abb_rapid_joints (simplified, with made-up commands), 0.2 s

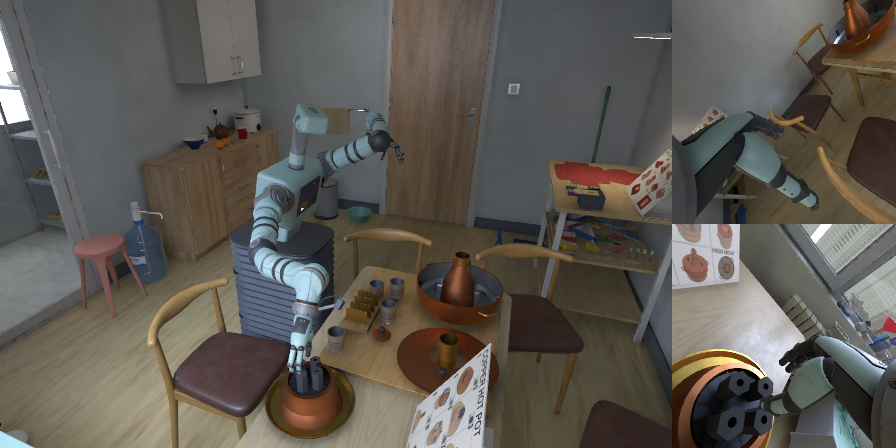R joints 46 75 -7 48 64 -100 91, 478 -752 917, -1 1 -100, 5 -100 -1, 47, tips 13 10 105, 18 70 105, 3 69 105. L joints 129 17 87 124 34 144 8, 350 445 1103, 0 1 -100, -100 9 0, 81, tips 13 10 103, 18 -89 104, 3 -90 105. Torso joints 181. Base. Camera 876 -1447 1658, -36 83 -42, 92 39 -1
T_ROB_R: MoveAbsJ [45.7,75.4,-6.6,48.2,63.9,-100.5,90.9], v10, fine, tool0;
T_ROB_R: g_MoveTo 47.4;
T_ROB_R: Set_thumb [12.6,9.6,104.8];
T_ROB_R: Set_index [17.8,69.8,105.3];
T_ROB_R: Set_middle [3.1,69.4,105.2];
T_ROB_L: MoveAbsJ [128.6,17.3,87.2,123.6,33.9,143.5,7.7], v10, fine, tool0;
T_ROB_L: g_MoveTo 80.6;
T_ROB_L: Set_thumb [12.7,10.4,103.3];
T_ROB_L: Set_index [17.8,-89.0,104.3];
T_ROB_L: Set_middle [3.4,-89.5,105.2];
Set_torso [180.9];
Set_base [0.0,0.0,0.0];

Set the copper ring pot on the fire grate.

T_ROB_R: MoveAbsJ [43.1,76.0,-3.9,56.6,67.6,-105.6,95.5], v200, fine, tool0;
T_ROB_R: g_MoveTo 73.4;
T_ROB_R: Set_thumb [12.6,-4.4,104.8];
T_ROB_R: Set_index [17.8,82.8,105.3];
T_ROB_R: Set_middle [3.1,81.6,105.1];
Set_base [-0.1,0.0,0.0];
